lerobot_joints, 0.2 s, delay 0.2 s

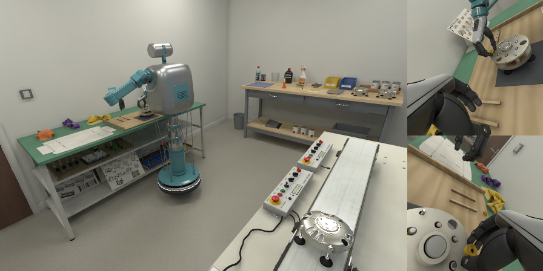R joints 86 16 -117 80 75 -24 17, 494 8 103, 0 0 -100, 51 86 0, 21, tips 16 29 125, 23 65 125, 6 64 126. L joints 26 61 -32 112 70 -58 -12, 431 275 166, 0 0 -100, -71 70 0, 34, tips 15 -22 124, 24 -71 125, 7 -71 125. Torso joints 410. Base. Camera -1534 1245 739, 62 -67 -41, -75 -66 -4
{"right_j1.pos": 85.7, "right_j2.pos": 16.1, "right_j3.pos": -116.9, "right_j4.pos": 80.4, "right_j5.pos": 75.3, "right_j6.pos": -24.0, "right_j7.pos": 16.9, "right_grip.pos": 21, "right_thumb_x.pos": 15.6, "right_thumb_y.pos": 28.7, "right_thumb_z.pos": 124.7, "right_index_x.pos": 23.5, "right_index_y.pos": 64.7, "right_index_z.pos": 125.5, "right_middle_x.pos": 6.2, "right_middle_y.pos": 63.9, "right_middle_z.pos": 125.6, "left_j1.pos": 25.9, "left_j2.pos": 61.0, "left_j3.pos": -31.7, "left_j4.pos": 112.3, "left_j5.pos": 70.3, "left_j6.pos": -58.2, "left_j7.pos": -11.9, "left_grip.pos": 35, "left_thumb_x.pos": 15.3, "left_thumb_y.pos": -22.5, "left_thumb_z.pos": 124.1, "left_index_x.pos": 23.6, "left_index_y.pos": -71.5, "left_index_z.pos": 125.4, "left_middle_x.pos": 6.6, "left_middle_y.pos": -71.0, "left_middle_z.pos": 124.9, "t1.pos": 410.1, "forward.pos": 0.0, "left.pos": 0.0, "turn_left.pos": 0.0}

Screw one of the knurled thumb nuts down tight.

{"right_j1.pos": 77.0, "right_j2.pos": 15.6, "right_j3.pos": -102.1, "right_j4.pos": 68.2, "right_j5.pos": 104.7, "right_j6.pos": -37.2, "right_j7.pos": -39.1, "right_grip.pos": 4, "right_thumb_x.pos": 16.0, "right_thumb_y.pos": 38.4, "right_thumb_z.pos": 122.2, "right_index_x.pos": 23.5, "right_index_y.pos": 59.3, "right_index_z.pos": 124.3, "right_middle_x.pos": 6.2, "right_middle_y.pos": 61.8, "right_middle_z.pos": 124.5, "left_j1.pos": 25.8, "left_j2.pos": 60.9, "left_j3.pos": -31.7, "left_j4.pos": 112.0, "left_j5.pos": 70.3, "left_j6.pos": -58.1, "left_j7.pos": -12.1, "left_grip.pos": 35, "left_thumb_x.pos": 15.4, "left_thumb_y.pos": -22.1, "left_thumb_z.pos": 124.2, "left_index_x.pos": 23.6, "left_index_y.pos": -71.9, "left_index_z.pos": 125.6, "left_middle_x.pos": 6.6, "left_middle_y.pos": -71.0, "left_middle_z.pos": 125.0, "t1.pos": 410.9, "forward.pos": 0.0, "left.pos": 0.0, "turn_left.pos": 0.0}
